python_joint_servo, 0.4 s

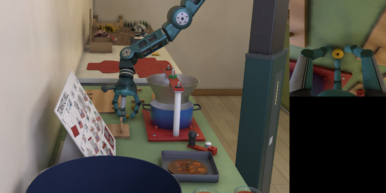R joints -43 28 32 48 -56 82, 346 336 778, 0 0 -100, 41 -91 0, 43, tips 0 -30 153, 26 15 152, -26 15 153. Torso joints 820. Base. Camera -557 1666 1356, 50 -82 -30, -85 -53 2
arm.servo_j([-0.742, 0.489, 0.558, 0.832, -0.977, 1.433])
arm.gripper.move(0.043)
arm.move_thumb(0.000, -0.030, 0.153)
arm.move_index(0.026, 0.015, 0.152)
arm.move_middle(-0.026, 0.015, 0.153)
torso.move(0.820)
base.move(0.000, 0.000, 0.000)

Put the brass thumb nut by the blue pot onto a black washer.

arm.servo_j([-0.742, 0.499, 0.530, 0.842, -0.965, 1.416])
arm.gripper.move(0.033)
arm.move_thumb(0.000, -0.023, 0.153)
arm.move_index(0.021, 0.011, 0.153)
arm.move_middle(-0.020, 0.012, 0.153)
